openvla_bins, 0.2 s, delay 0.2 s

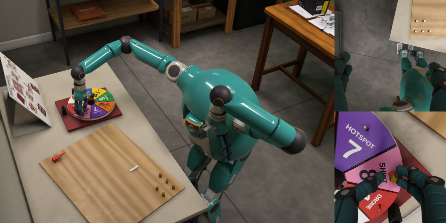R -450 -1 2022, -3 81 59, -28 56 -78, 18, tips 0 -18 146, 12 17 146, -12 17 147. L 166 124 1392, -3 74 67, -61 -54 58, 126, tips 0 75 145, 12 -74 147, -12 -74 147. Base. Camera 1426, 3 -75 -67

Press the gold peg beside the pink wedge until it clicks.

128 119 118 128 128 128 37 128 128 128 128 128 128 128 128 128 128 128 128 128 128 128 255 128 128 128 128 128 128 128 128 128 128 128 128
